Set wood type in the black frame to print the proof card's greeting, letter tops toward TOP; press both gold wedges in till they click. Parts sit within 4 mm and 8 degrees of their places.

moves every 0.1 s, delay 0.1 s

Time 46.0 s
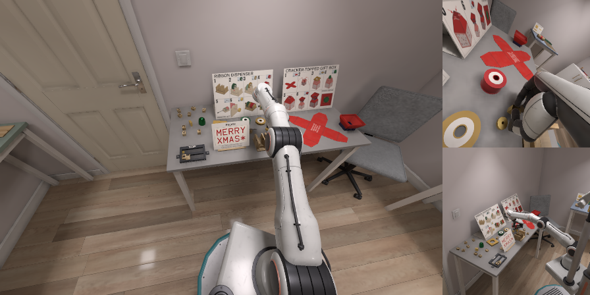C550 R586673430500600500599500483000t524550655i526580658m509562605r486557594l470555584e550591328

Rt501505497i501495496m500500495r500500496l501500496
R501499499t501507497i501494497r500500496l501501496
R499494499m500500495r500500496l501501496
R497486499500498500500t501508497i501493497m500500496r500500496l501501496
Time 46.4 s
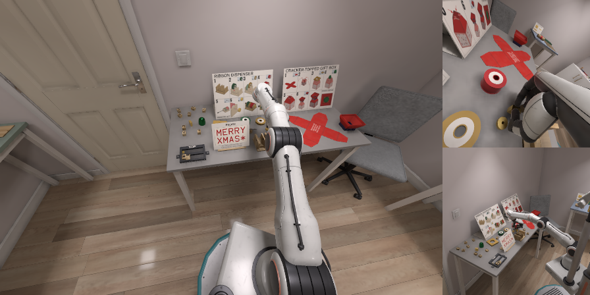C550 R586673430500600500599500483000t524550654i526579656m509562601r486557591l470556581e551592328

R488478501500494500500m500500496r500500496
R476474503500488500500m500500496r500501496l500501497
R463472505500484500500i501492496m500500496r500501496l500501497
R456473505501481500500m500500496r499501496l500501497
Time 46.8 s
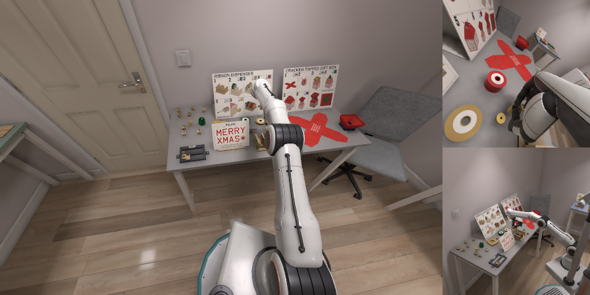C550 R581665431500600500600500493000t524550655i526579657m509562596r486557586l470557577e548585326

R452476504501480500500m500500496r499501496l500501497
R450477504501480500500t501509496m500501496
R448479503500481500500r500502498l500501498
R448482501500482501500
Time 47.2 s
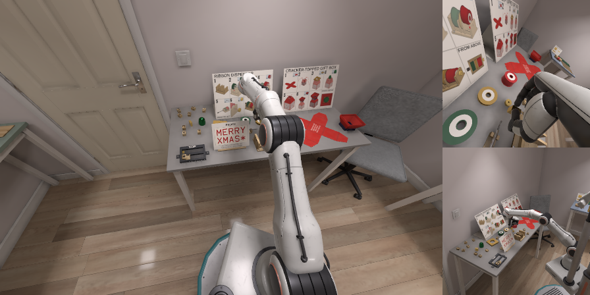C550 R560655433500600500598500522000t524550655i526579657m509562591r486558581l469558573e540572319

R447485500501484501500
R448488498501486501500m500501499r499502499
R446490496501487501500
R447492495501489501500
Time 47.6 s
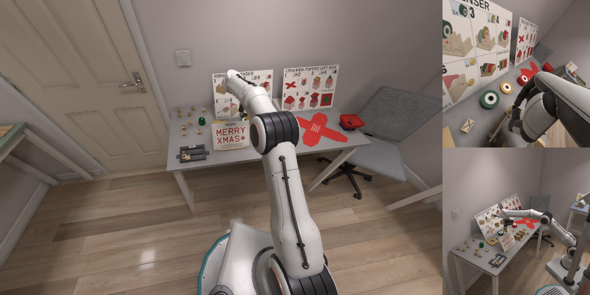C550 R537649434500600500589500545000t524550655i526579657m509563590r486560580l469559572e532566314

R445495494500489501500
R446496493500490501500
R446498492500492501500
R446500491500493501500
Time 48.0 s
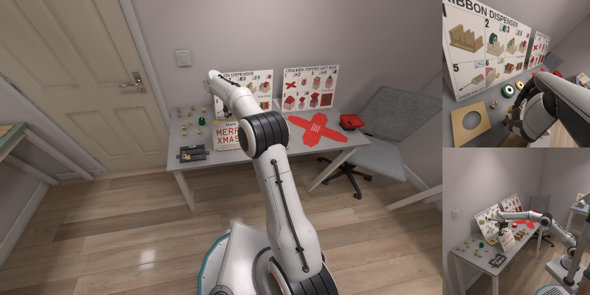C550 R513647431500600501581499559000t524550655i526579657m509564589r485561580l469559572e524565311

R446502490500493501500
R447502490500493501500
R448504488500494501500
R448506487501494501500
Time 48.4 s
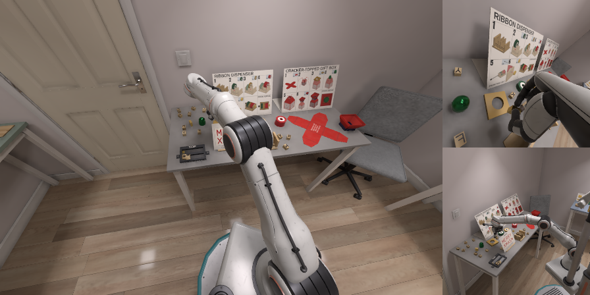C550 R489648427500600500574500567000t524550655i526579657m509564589r485561580l469559572e515568309

R448509486501495501500
R448510485500496501500
R449512483500496501500
R450514482500496501500
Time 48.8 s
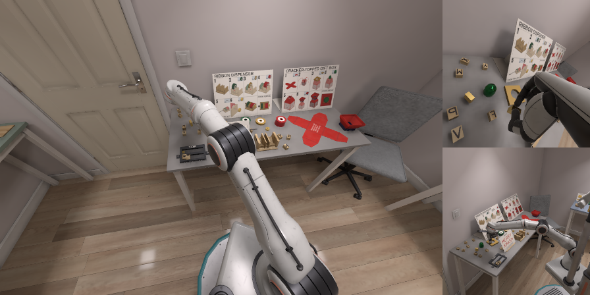C550 R467652421500600501569500572000t524550655i526579657m509564589r485561580l469559572e506574308

R453516482500497501500
R455518481500498500500
R457518481500498500500
R462518482
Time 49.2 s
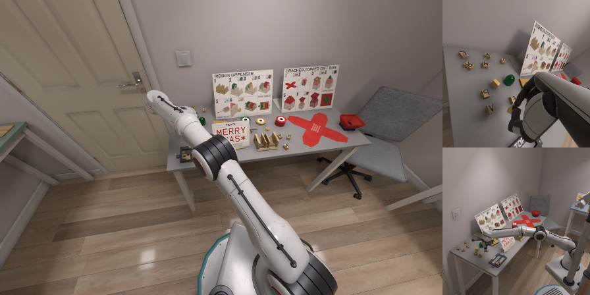C550 R446659413500600501566499575000t524550655i526579657m509564589r485561580l469559572e495584306

R470516485500499501500
R476515487
R483513491
R491512495
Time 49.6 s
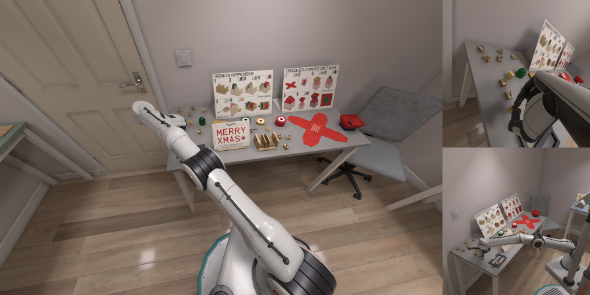C550 R431667407500600501565499576000t524550655i526579657m509564589r485561580l469559572e488595305

R497508498
Rt502509496i501493497
R501499498500499501500
R501498498
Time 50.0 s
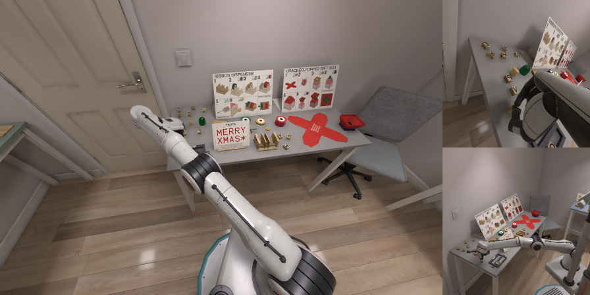C550 R429671406500600501565500576000t524550655i526579657m509564589r485561580l469559572e486600305

hold
hold
R501500499
R501502499
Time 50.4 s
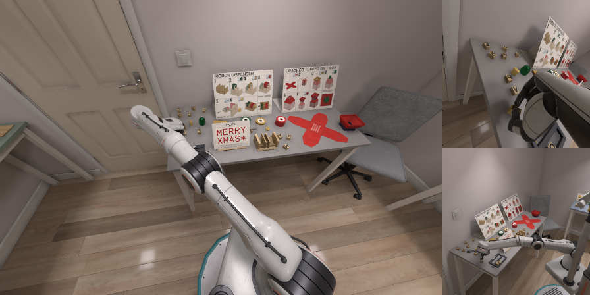C550 R428671405499600501564500577000t524551655i526580658m509564589r485561580l469559572e487598304

R502503499
R502503499
R501502499
hold
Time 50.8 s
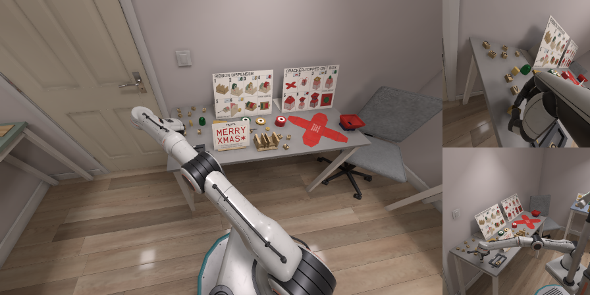C550 R429672406499600501564500577000t524551655i526580658m509564589r485561580l469559572e487598305

R501500498
hold
hold
hold
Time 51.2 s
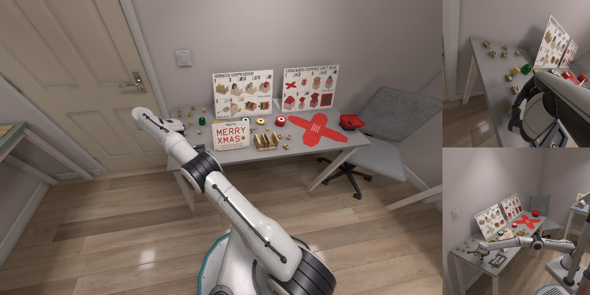C550 R429673406499600501564500577000t524551655i526580658m509564589r485561580l469559572e487598305

R501500499t501504498i501496498
R500500499t500501500i500499500
R500499499t500499500i500501500
Rt500498500i500502500
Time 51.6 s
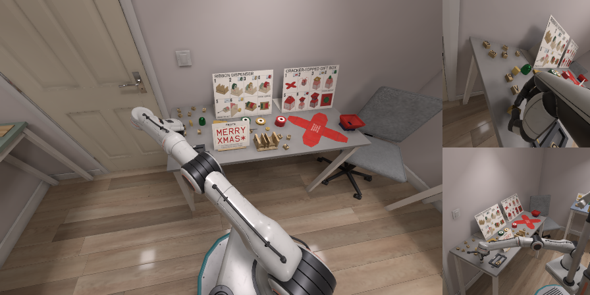C550 R428673406499600501564500577000t524550655i526580657m509564589r485561580l469559572e486599305

R501497498t500497500i499503500
R501493498t500496500i499504500
R502486498500501500500t500492500i499509500m500498506r500499502l501498504
R503483496500502499500t500495500i499508499m500497510r500497509l500498505
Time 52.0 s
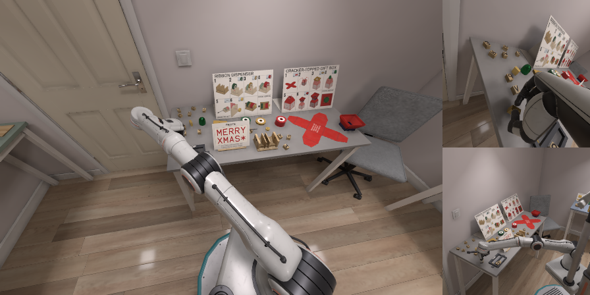C550 R428672406499600501564500577005t524548655i525583658m509564589r485561580l469559572e486599304

R506484491499505499500m500497511r500499507l501498509
R511489484498509498500m500500509r500499504l501499506
R518493476497514496500m500501506r500500503l500500504
R523496468495519495500m500500503r500500503l500500502
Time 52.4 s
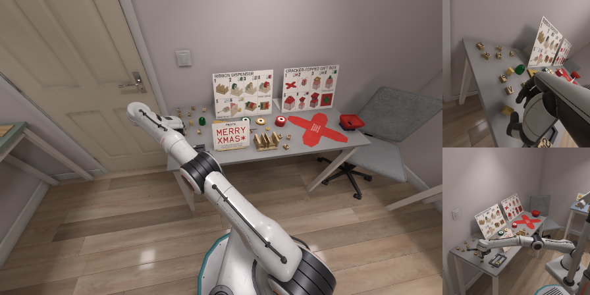C550 R431666402500600499570500572012t524542655i524591657m509561601r485559587l469556580e486598304

R528497462493522495500m500500503r500500503l500500503
R531498460492524494500i500499500r500500503l501500502
R530498461492523495500
R526501465492520496500r500499502l501499501
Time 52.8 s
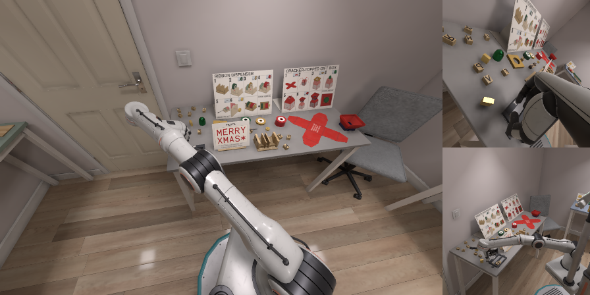C550 R441664388505599491589499546012t524542655i524591657m509561605r486559591l469556584e487594303

R524502470493518496500
R520506476493515497500r500499502
R515512483495510498500
R510517489496506498500
